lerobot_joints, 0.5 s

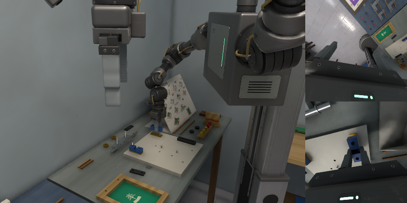R joints 42 61 -86 110 -58 -33 -20, 314 -387 65, 0 0 -100, -52 -85 0, 23. L joints -15 139 16 104 -69 44 127, 428 477 587, 0 0 -100, 0 -100 0, 110. Torso joints 928. Base. Camera 381 856 703, -3 -93 -36, -100 2 2
{"right_j1.pos": 41.9, "right_j2.pos": 61.0, "right_j3.pos": -86.2, "right_j4.pos": 110.2, "right_j5.pos": -57.7, "right_j6.pos": -33.1, "right_j7.pos": -20.2, "right_grip.pos": 21, "left_j1.pos": -14.9, "left_j2.pos": 139.3, "left_j3.pos": 15.9, "left_j4.pos": 104.3, "left_j5.pos": -69.4, "left_j6.pos": 43.8, "left_j7.pos": 126.6, "left_grip.pos": 100, "t1.pos": 928.2, "forward.pos": 0.0, "left.pos": 0.0, "turn_left.pos": 0.0}

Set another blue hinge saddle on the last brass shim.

{"right_j1.pos": 41.4, "right_j2.pos": 60.6, "right_j3.pos": -86.3, "right_j4.pos": 109.5, "right_j5.pos": -57.0, "right_j6.pos": -33.3, "right_j7.pos": -20.9, "right_grip.pos": 0, "left_j1.pos": -14.9, "left_j2.pos": 139.3, "left_j3.pos": 15.9, "left_j4.pos": 104.3, "left_j5.pos": -69.4, "left_j6.pos": 43.8, "left_j7.pos": 126.6, "left_grip.pos": 100, "t1.pos": 928.2, "forward.pos": 0.1, "left.pos": 0.0, "turn_left.pos": 0.0}
